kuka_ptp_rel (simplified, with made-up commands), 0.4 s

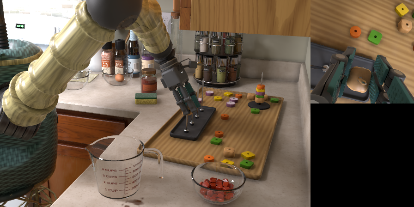R joints 152 41 39 129 94 75 113, 622 -256 1030, 36 -34 -87, -68 -74 1, 32. Torso joints 521. Base. Camera 76 -1314 1490, 34 87 -36, 93 -37 0

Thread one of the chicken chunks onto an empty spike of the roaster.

PTP_REL {A1 -3.95, A2 -0.51, A3 -1.54, A4 1.82, A5 -5.14, A6 -2.32, A7 4.66}
GRIP(30.1)
